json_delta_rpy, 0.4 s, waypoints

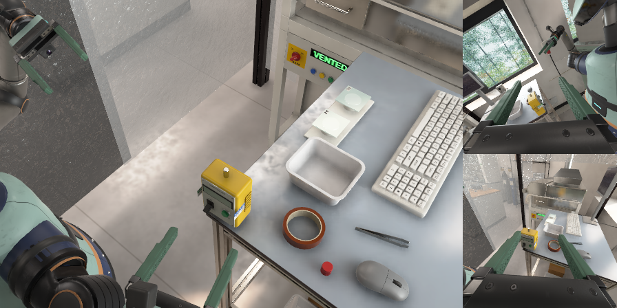R 200 -351 1340, 90 31 -30, 31 -95 -3, 80. L 302 84 1353, -16 -98 -7, -91 17 -39, 80. Camera 23 -551 1888, 48 39 -79, 63 -77 0

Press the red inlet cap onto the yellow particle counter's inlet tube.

{"right": {"position": {"x": 14.1, "y": -7.6, "z": -15.8}, "rotation": {"roll": -0.3, "pitch": 1.1, "yaw": -1.5}, "grip": 0.58}}
